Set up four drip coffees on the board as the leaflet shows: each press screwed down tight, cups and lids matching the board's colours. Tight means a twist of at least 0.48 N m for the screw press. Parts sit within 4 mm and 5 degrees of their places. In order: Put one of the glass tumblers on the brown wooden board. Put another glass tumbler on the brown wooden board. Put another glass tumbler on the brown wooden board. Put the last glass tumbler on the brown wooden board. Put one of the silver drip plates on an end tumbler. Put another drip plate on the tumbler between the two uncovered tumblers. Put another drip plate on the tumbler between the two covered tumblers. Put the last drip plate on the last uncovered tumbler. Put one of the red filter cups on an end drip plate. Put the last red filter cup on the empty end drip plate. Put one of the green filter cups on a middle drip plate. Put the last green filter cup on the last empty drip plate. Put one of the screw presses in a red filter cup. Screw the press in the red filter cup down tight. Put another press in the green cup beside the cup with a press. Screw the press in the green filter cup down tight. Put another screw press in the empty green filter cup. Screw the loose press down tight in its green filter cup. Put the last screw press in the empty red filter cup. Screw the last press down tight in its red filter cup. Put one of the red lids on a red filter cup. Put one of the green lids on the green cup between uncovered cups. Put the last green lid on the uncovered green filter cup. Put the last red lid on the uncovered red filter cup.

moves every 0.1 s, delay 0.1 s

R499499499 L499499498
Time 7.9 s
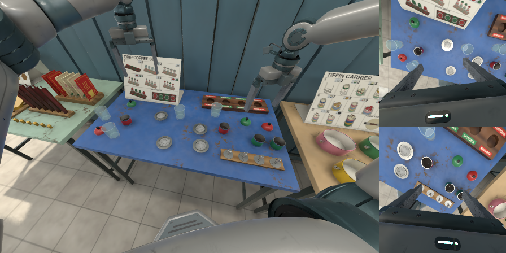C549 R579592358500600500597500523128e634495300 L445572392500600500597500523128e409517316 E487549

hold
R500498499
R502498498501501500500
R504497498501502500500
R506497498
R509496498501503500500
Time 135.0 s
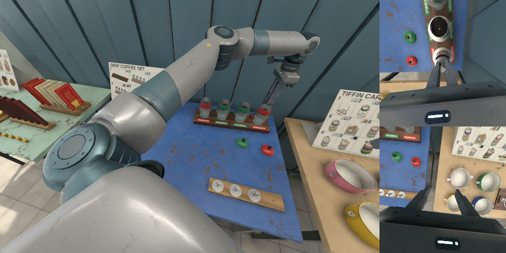C549 R642579301505598518597499474079e649518204 L605606385500600500513500599015e522535361 E544549

R459528572524505493500
R459527572524504493500 L499499499
R459527572523504493500e493522551
R459527571523504493500e489527557
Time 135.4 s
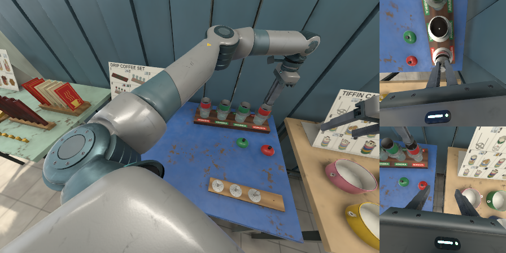C549 R630588324515590541595499468079e648522216 L605605384500600500513500599015e523534361 E544549

R460527571523505492500e486532560
R460528570523505492500e482540563
R461528570522505491500 Le505499496
R461528568522504491500
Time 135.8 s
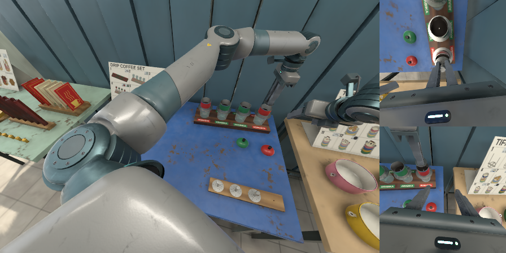C549 R617597348525575561593500463079e643531235 L605606384500600500513500599015e523534361 E544549

R464527562520504491500
R468525553518504492500
R477520539514503494500e475542536
R485515525510502496500
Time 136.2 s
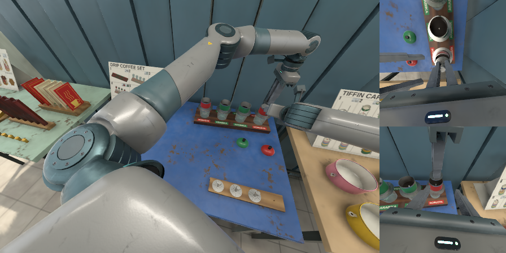C549 R604608371535556575591500458079e632551258 L605605384500600500513500599015e523533360 E544549

R493508512
hold
R500500500501500499500
hold
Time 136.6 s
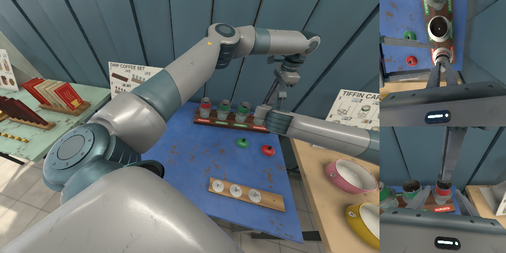C549 R601611376537550578590500457079e629555261 L605606384500600500513500599015e523533360 E544549

hold
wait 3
R501499498
hold
R501499498
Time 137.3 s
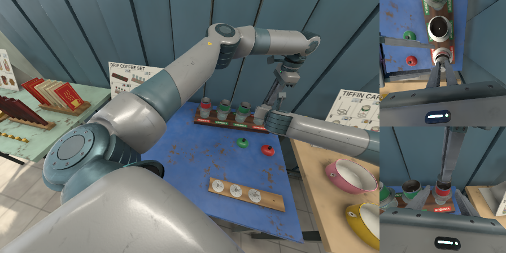C549 R601612376537550578590500457079e629555261 L605606384500600500513500599015e523533360 E544549

hold
hold
hold
R502501503
R504505507
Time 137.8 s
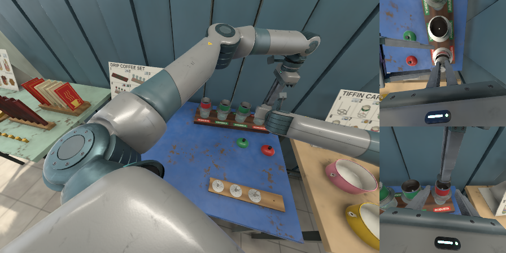C549 R601612375537550578590500457079e630555261 L605606384500600500513500599015e523533360 E544549

R508511515
R510515521
R511515523e489511512
R509513521
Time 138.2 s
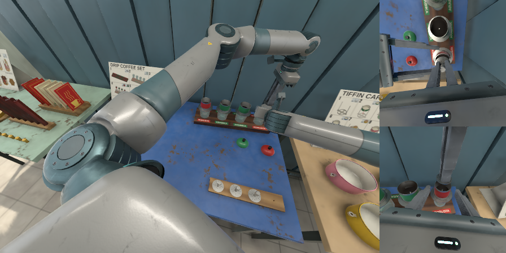C549 R604615380537550578590500457079e628558262 L605606384500600500513500599015e523533360 E544549

R508509515
R506506511
hold
hold
